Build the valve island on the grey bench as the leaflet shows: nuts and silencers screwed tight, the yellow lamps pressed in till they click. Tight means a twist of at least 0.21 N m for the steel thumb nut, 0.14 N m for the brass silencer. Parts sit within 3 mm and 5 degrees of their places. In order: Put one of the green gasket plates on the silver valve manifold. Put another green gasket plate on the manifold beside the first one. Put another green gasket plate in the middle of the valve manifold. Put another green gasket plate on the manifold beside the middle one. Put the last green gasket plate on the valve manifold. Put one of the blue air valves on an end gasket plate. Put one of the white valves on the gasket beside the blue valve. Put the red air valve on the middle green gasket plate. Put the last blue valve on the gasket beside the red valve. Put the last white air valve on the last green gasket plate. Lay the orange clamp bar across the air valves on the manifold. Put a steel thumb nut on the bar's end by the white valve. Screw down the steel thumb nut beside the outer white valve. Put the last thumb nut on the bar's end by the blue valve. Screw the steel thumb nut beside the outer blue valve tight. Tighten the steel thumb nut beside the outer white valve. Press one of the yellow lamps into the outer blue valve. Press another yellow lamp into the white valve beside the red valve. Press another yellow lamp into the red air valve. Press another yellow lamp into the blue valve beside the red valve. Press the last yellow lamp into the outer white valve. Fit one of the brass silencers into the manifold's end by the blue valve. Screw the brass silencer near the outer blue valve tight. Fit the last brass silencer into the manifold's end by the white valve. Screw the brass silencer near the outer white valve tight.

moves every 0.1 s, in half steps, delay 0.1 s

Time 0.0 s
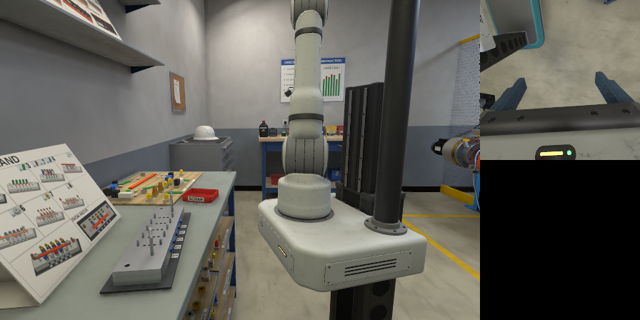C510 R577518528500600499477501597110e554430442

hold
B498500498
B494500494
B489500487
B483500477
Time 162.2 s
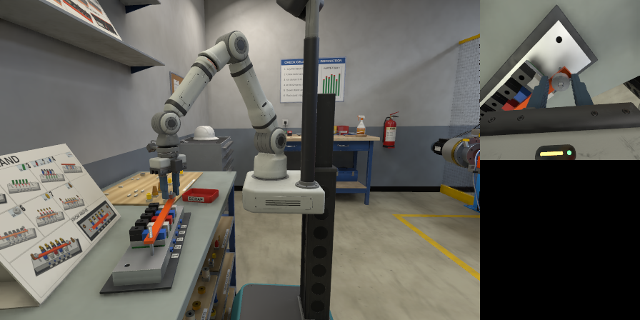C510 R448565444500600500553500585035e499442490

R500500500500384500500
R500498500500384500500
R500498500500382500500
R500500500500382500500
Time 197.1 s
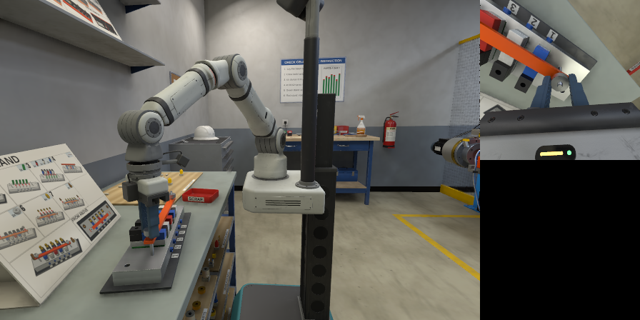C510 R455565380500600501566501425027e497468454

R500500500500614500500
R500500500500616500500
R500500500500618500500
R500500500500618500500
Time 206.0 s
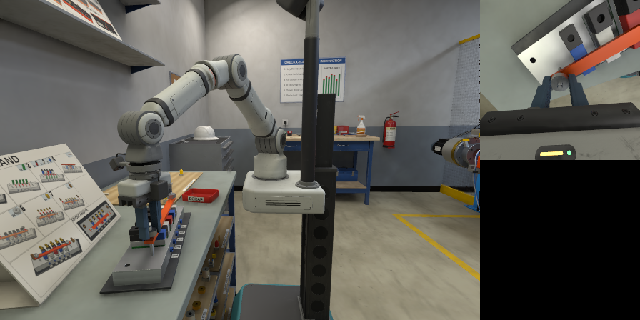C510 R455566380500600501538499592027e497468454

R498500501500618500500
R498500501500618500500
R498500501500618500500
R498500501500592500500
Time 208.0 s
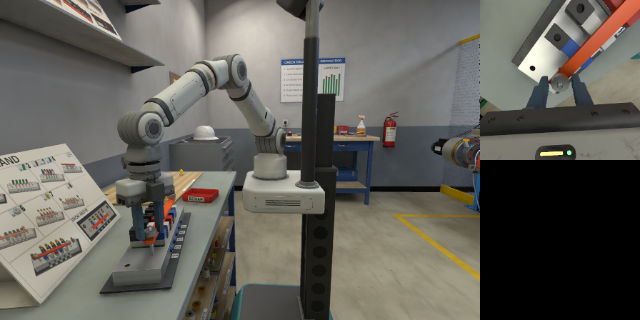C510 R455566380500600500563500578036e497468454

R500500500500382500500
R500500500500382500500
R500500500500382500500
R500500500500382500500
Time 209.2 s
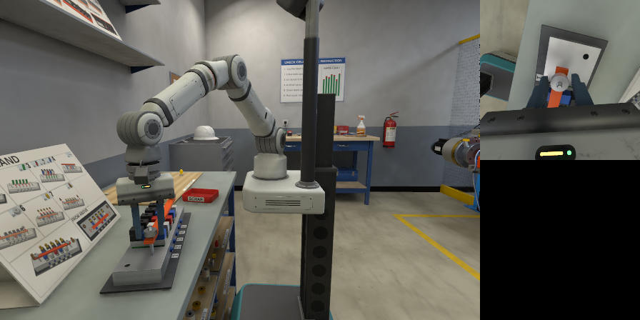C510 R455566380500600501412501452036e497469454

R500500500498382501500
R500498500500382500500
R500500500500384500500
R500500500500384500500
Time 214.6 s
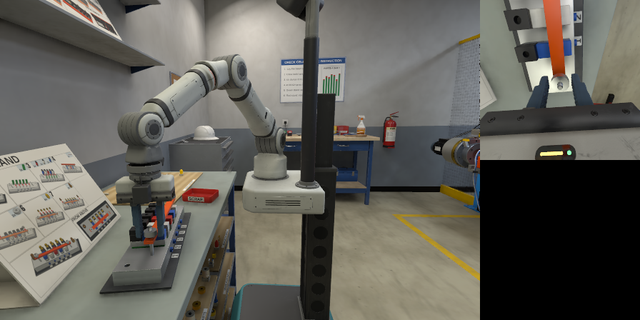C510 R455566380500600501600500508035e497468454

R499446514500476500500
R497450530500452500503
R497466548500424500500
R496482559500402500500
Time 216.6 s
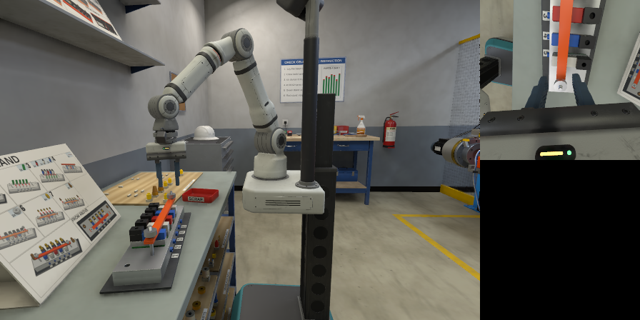C510 R450553437500600500406500467038e504439491

R498520531500446500500
R500522518500468500500
R499514508
R500504503500496500500
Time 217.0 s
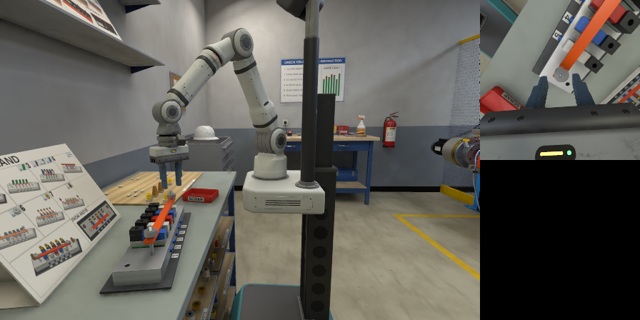C510 R450557445500600500429500430038e503439494

hold
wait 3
R502500499
hold
hold
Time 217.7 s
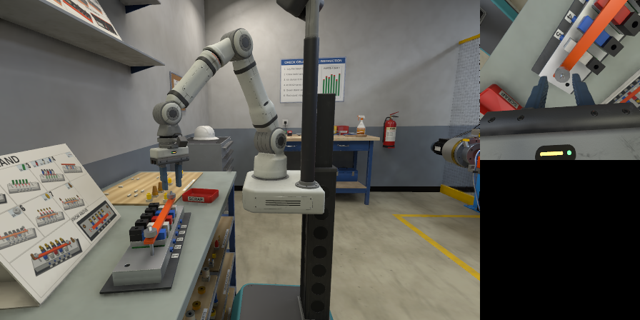C510 R450558445500600500430500429038e503439493

hold
R496516498
R490534498
R490538498
R497530500500500500476
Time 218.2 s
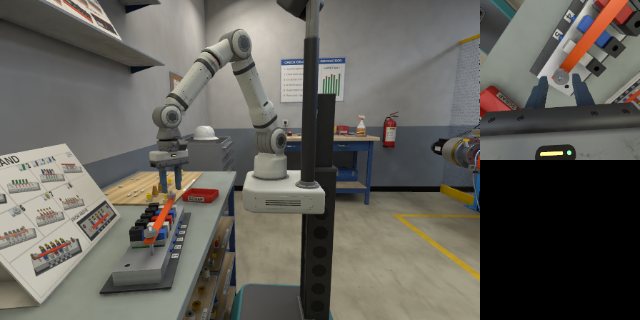C510 R449560445500600500430500429038e501440492

R503516500
hold
hold
R499500498500508500500
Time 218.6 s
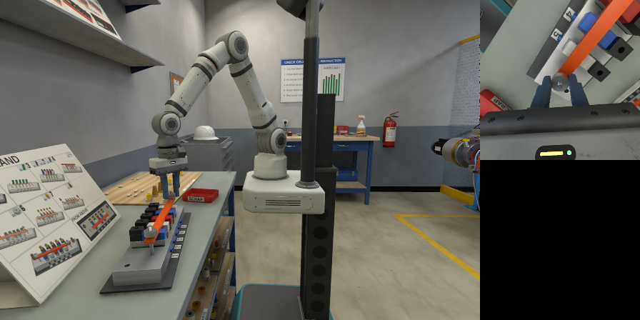C510 R448565444500600500430501429027e499442490

R499500498500548500500
R499500498500592500500
R499500498500614500500
R499500498501618502500
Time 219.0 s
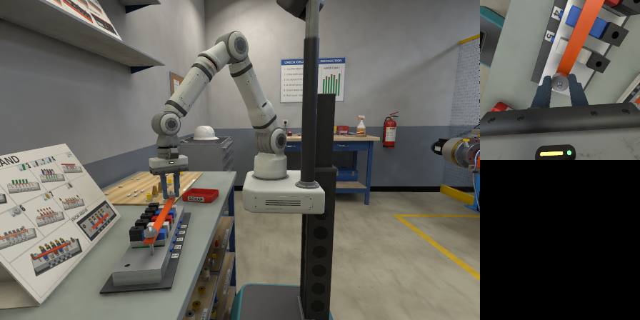C510 R448565445500600501415501447026e498442490

R499500498501618502500
R499500498500618500500
R499500498498618501500
R499500498498620501500
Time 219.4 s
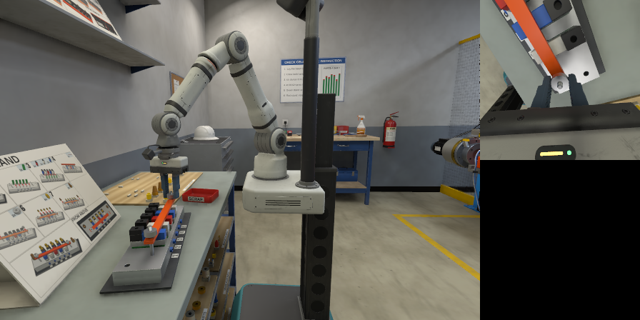C510 R449565445500600501408500540026e499442490

R499500498500620500500
R499500498500618500500
R497500500500618500500
R497500500498618501500
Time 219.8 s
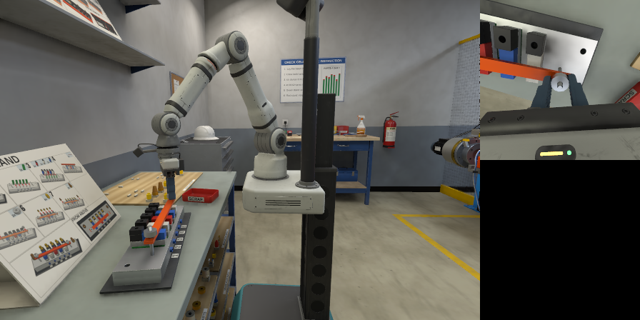C510 R449566444500600501472499596026e498442490

R499500498498618501500
R499500498500620500500
R499500498500620500500
R500500500500612500500
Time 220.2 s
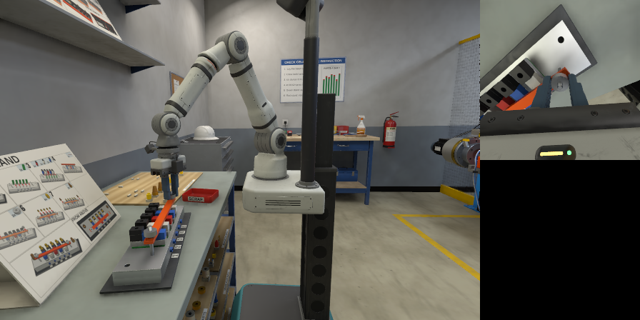C510 R448566444500600501555499583027e498442490

R499500498500570500500
R499500498500526500500
hold
hold
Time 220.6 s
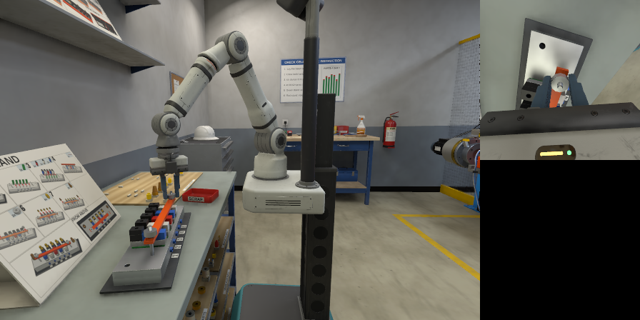C510 R448566445501600501590499543026e498442490

R499500498500528500500
R499500498500552500500
R499500498500542500500
hold
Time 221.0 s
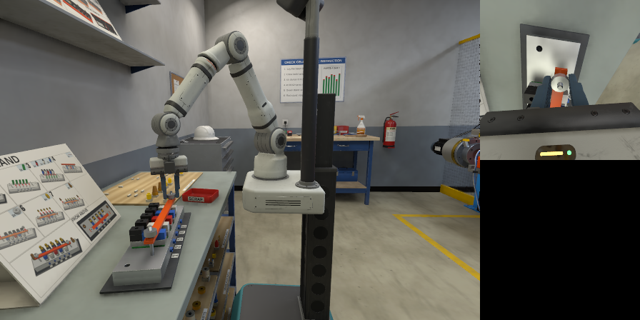C510 R448566445501600501596499526027e498442490

hold
hold
R499500498500502503514
R499500498500502503508
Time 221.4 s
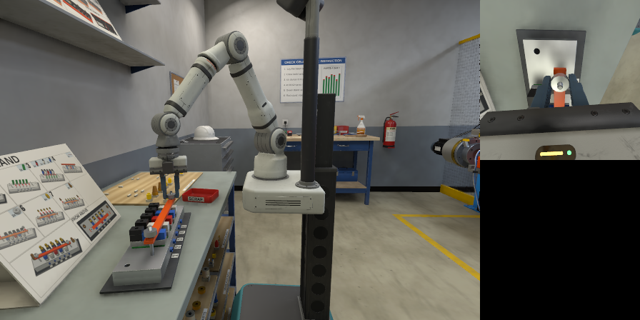C510 R448566445501600501598499519027e498442490

R499500498500500500500
hold
R501488502
R501468502
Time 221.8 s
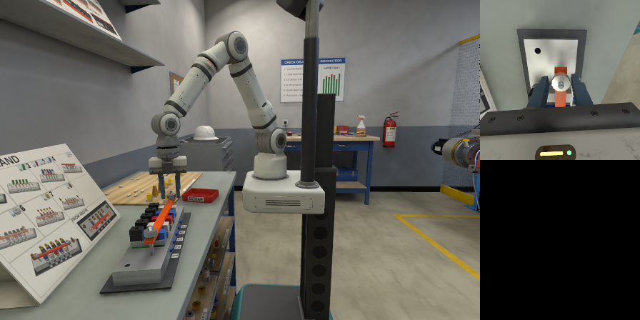C510 R448566444500600501598500519035e498442490

R496454511
R488454532
R478474557500498500493
R469504577
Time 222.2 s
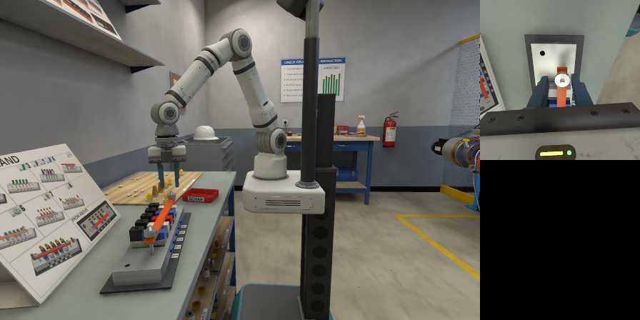C510 R447557447500600501598500519035e502439494

R463524588500496500500
R463532591
R463534591
R463534591503496500500
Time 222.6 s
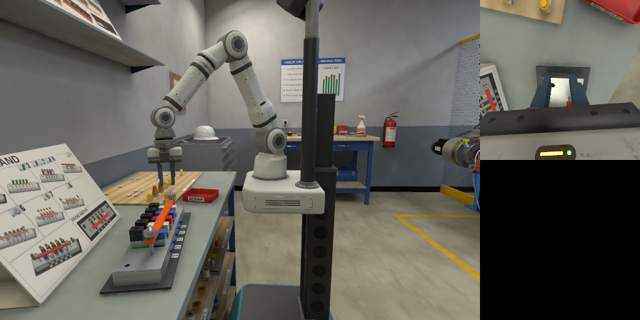C510 R440561465500600500598500521028e498438501

R463532588
R466530583500498500500
R473524569500498500500
R480518550501498502500
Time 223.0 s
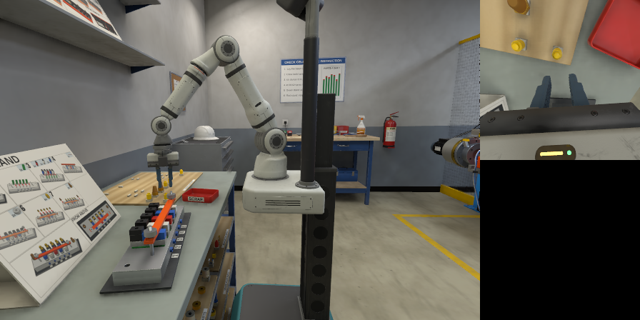C510 R431569486501600500597499523028e491441507

R488510529
hold
hold
hold
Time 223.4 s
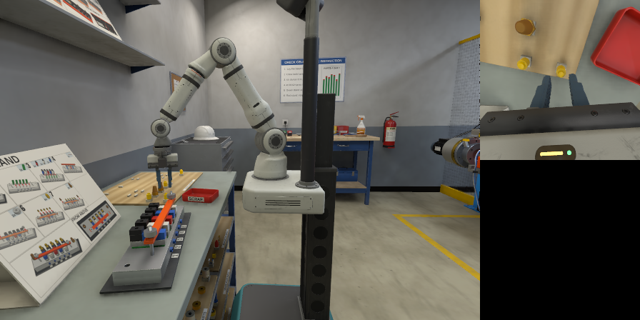C510 R429571492500600500597500524028e488442510

R500500500
R501510502
R503530500
R502542499
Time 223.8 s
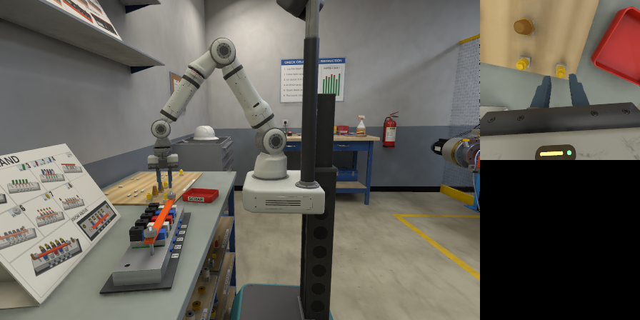C510 R429572492500600501597500524028e488442510

R502542499
R500532500
R501524502
R501514502
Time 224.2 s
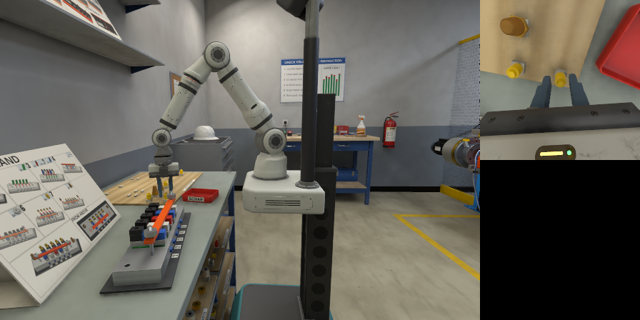C510 R429580491500600501597500524028e482446508

R500506500
hold
R500500500500500500480
hold
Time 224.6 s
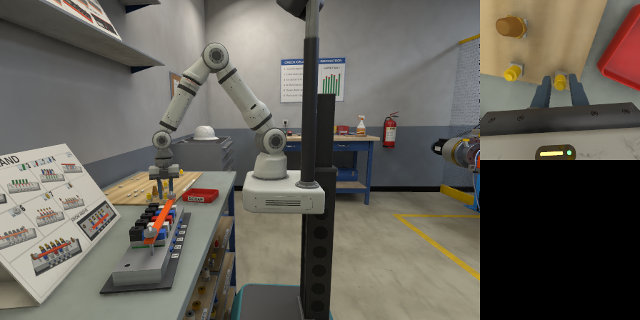C510 R429582492500600501597500524028e481447507

hold
hold
R500496500
R500490500
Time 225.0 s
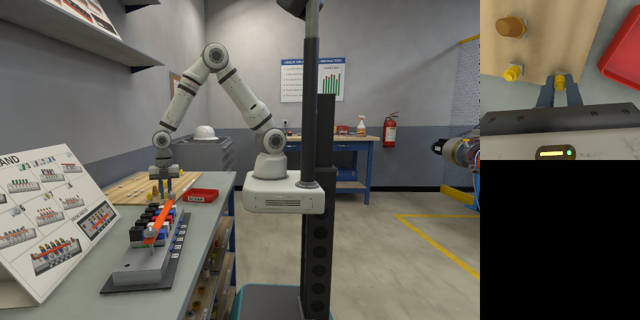C510 R429582492500600501597499524017e481447507

R500480500
R500470500
R502464499
R500464500
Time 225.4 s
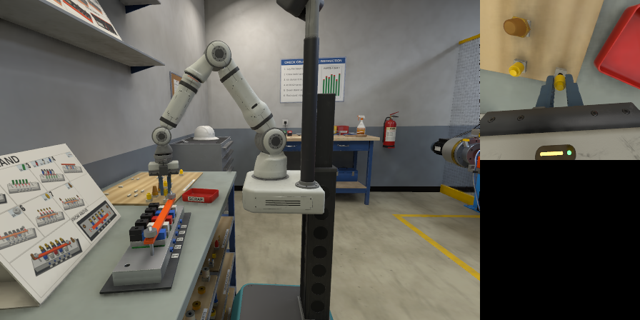C510 R429577492500600501597500524017e484445508

R500470500
R500482500
hold
hold
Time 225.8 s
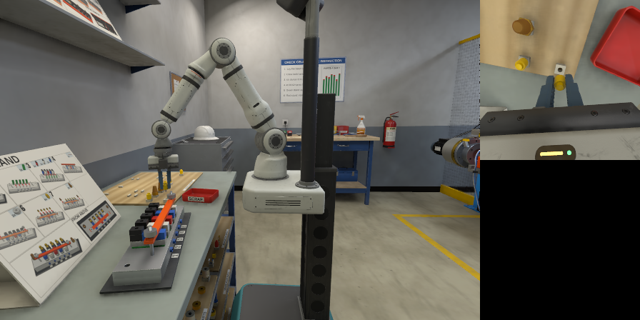C510 R429572492500600501597500524017e488442509

hold
R501480480
R504462456500498500500
R510462427
R512476404500496500500
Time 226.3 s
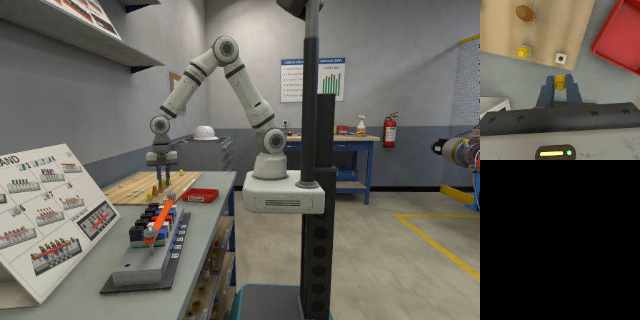C510 R430567485500600501597500525017e490441508

R511482392
R513484390499496498500
R514484392
R513484390499496498500
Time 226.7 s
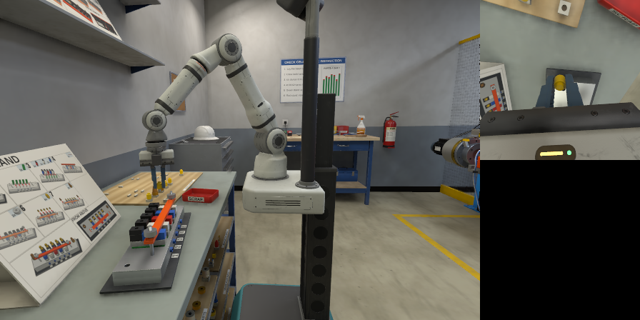C510 R432563465500600501596499527017e493442499

R513484390
R513486390498496501500
R513486390
R513484390499496498500
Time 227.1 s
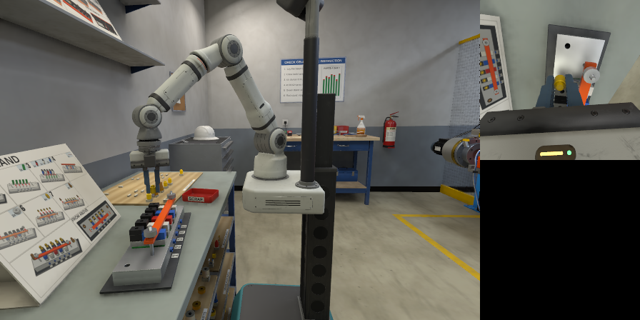C510 R436559438500600501596500530017e493445489

R513484390499496498500
R512484389
R513484390498498501500
R513486390498496501500
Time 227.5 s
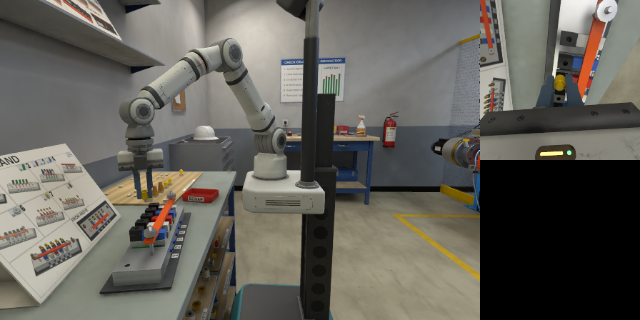C510 R439556414500600501595499531017e493451477

R511490394499496498500
R511498403499496498500
R507512432
R505522463
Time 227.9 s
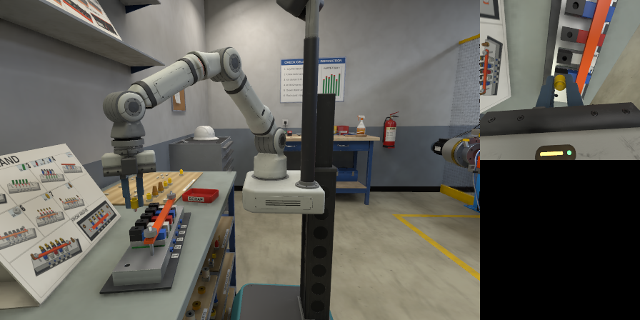C510 R442555393501600501594499534017e492461465

R501516486
hold
hold
hold
hold
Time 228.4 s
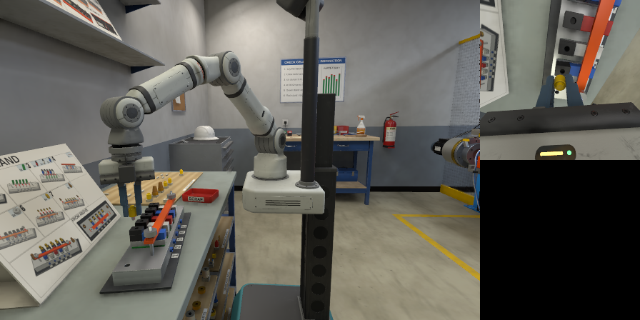C510 R442557390500600501594499534017e492465461

hold
R503512500
R506524500
R506526500
R504522502
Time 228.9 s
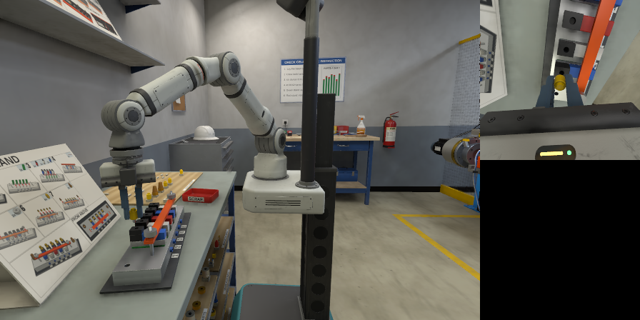C510 R442560390500600501594499534017e492465461

R503520500
R502520499
R500518500
R500516500
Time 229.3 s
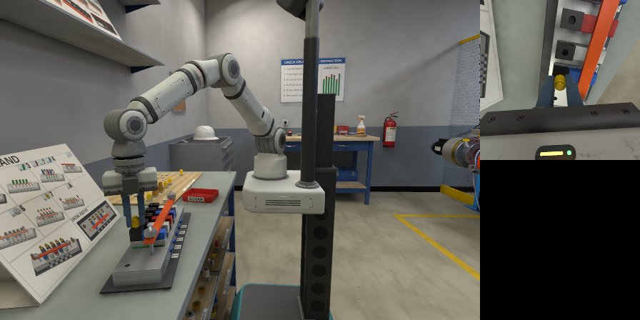C510 R443564390500600501594499534017e491467460

hold
hold
R500504500
R500498500
R500496500
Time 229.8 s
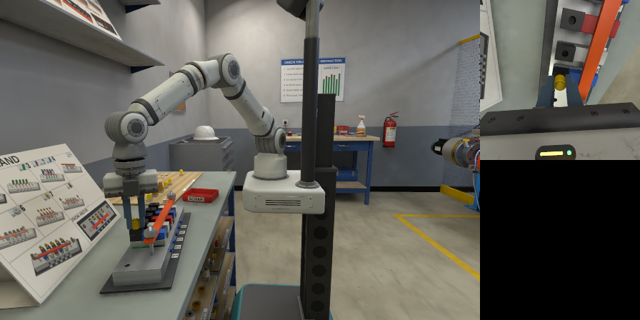C510 R443565390500600501594500534017e491467459

hold
hold
R500498500
R500500500500500500515
R500500500500500500509
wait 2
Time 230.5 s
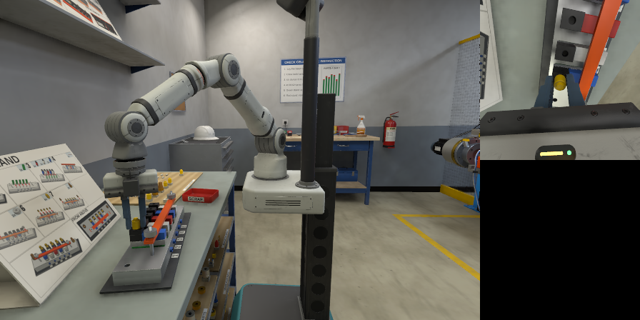C510 R443565390500600501594500534024e491466460

R500496500
R500476500
R500456506
R492450531
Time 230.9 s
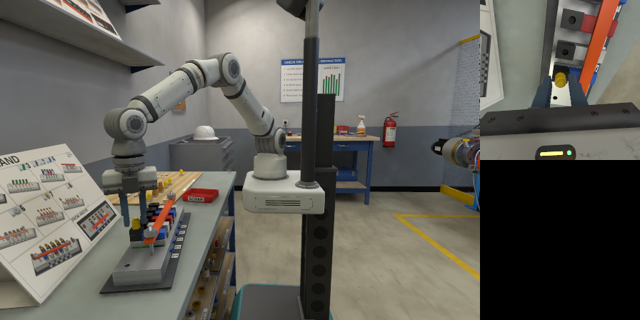C510 R443562390500600501594500534026e491466460

R483460560500502500505
R474482586
R469504601500504500500
R468516606
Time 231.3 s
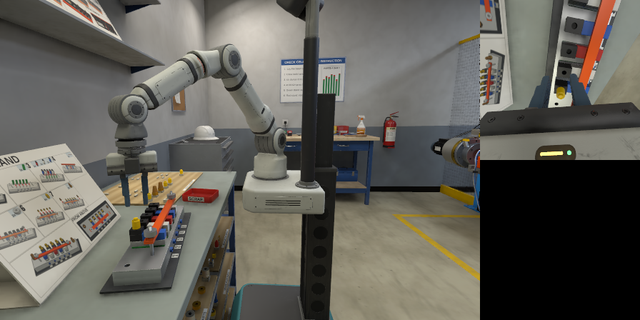C510 R440555402500600500594500533031e492458468

R469518607502504499500
R469516607
R468516606501504502500
R468518606501504502503
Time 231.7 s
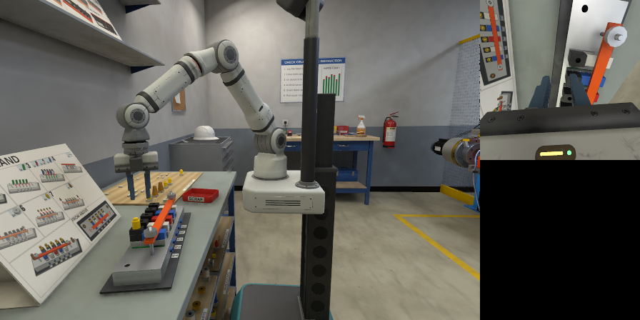C510 R432559424501600500595499531031e490452480

R470518606
R470518606500502500495
R468516606500504500500
R468516606
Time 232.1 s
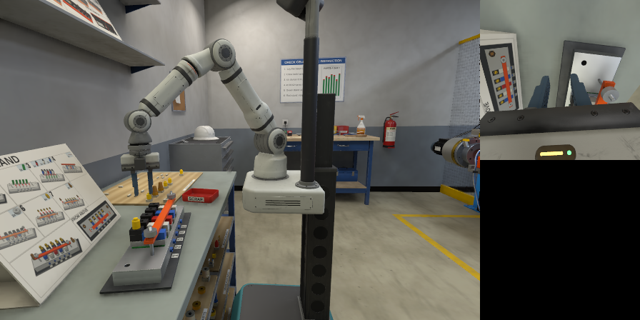C510 R424564450500600500596500528028e487448490

R468518606503504500500
R469518607
R470516606500502500500
R471516600500504500500
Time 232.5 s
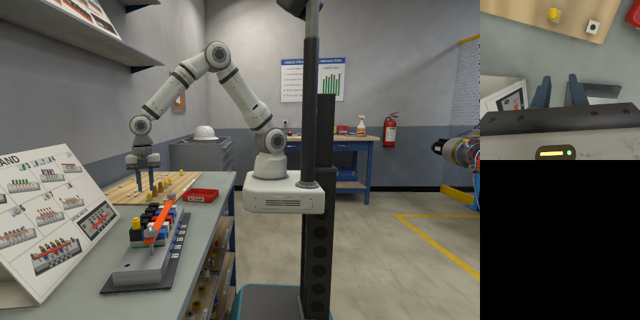C510 R417567473501600501597499526028e483447500

R473514593
R477512571501502502500
R486508547
R494504524
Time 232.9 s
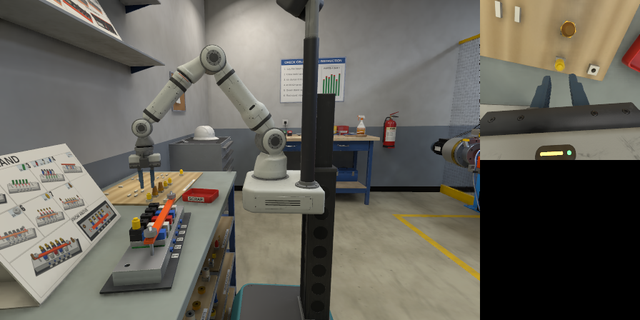C510 R412570491500600500597500524028e479448509

hold
hold
hold
R502518499
R502536499
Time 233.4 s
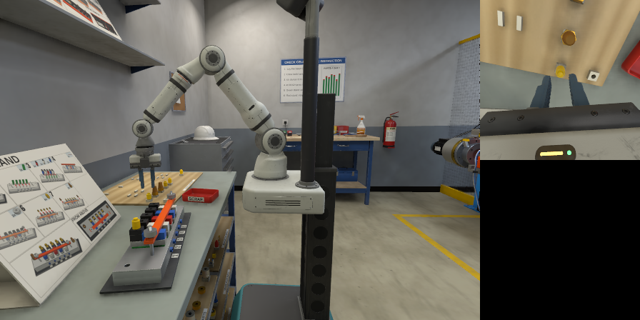C510 R411571493500600500597500524028e478448510

R499544498
R500538500
R500528500
R500520500
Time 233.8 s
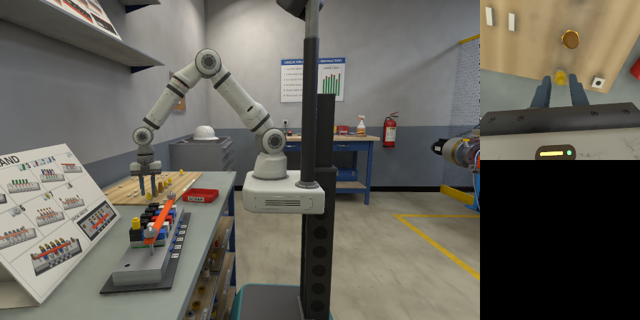C510 R411579493500600500597500524028e474452509

R500510500
hold
hold
R500498500500500500480
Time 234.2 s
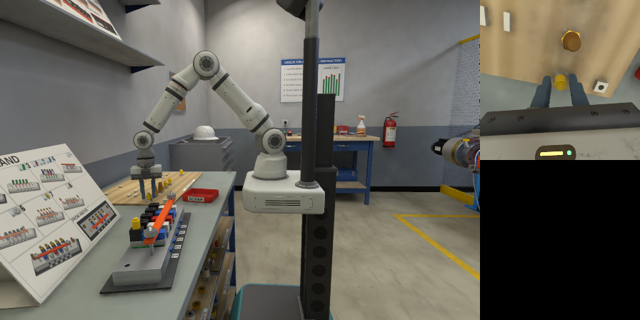C510 R411582493500600500597500524028e472453508

hold
hold
hold
hold
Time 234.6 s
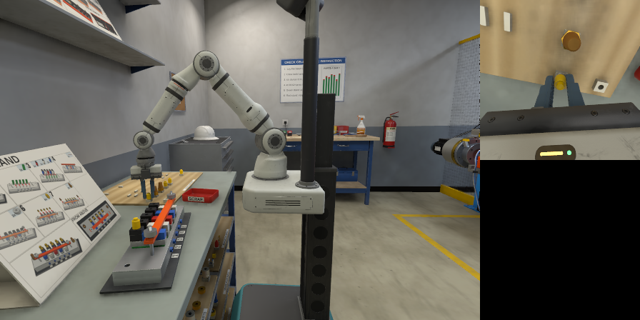C510 R411582493500600500597500524018e472453508

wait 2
R500490500
R500480500
R500470500
R500464500
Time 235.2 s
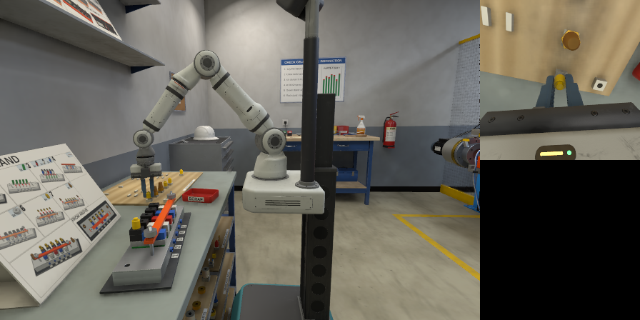C510 R411580493500600500597500524017e473452509

R502464499
R500470500
R500484500
R500494500
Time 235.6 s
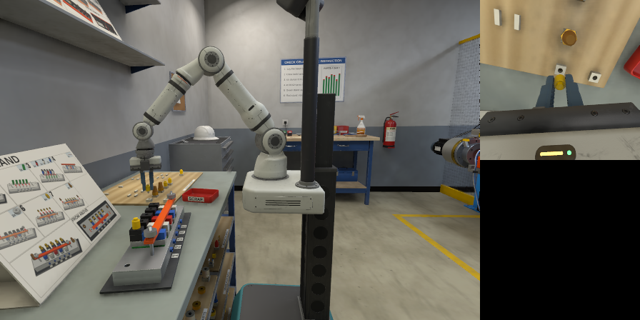C510 R411572493500600500597500524017e477449509

hold
hold
R507482483
R512464463
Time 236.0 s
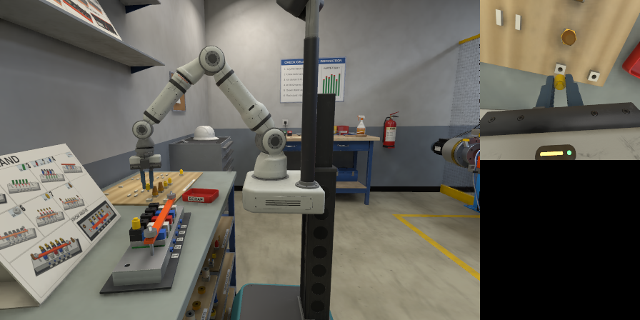C510 R411571492500600500597500524017e478449510

R523462435500498500500
R528472414500496500500
R531482401
R534484399499496498500
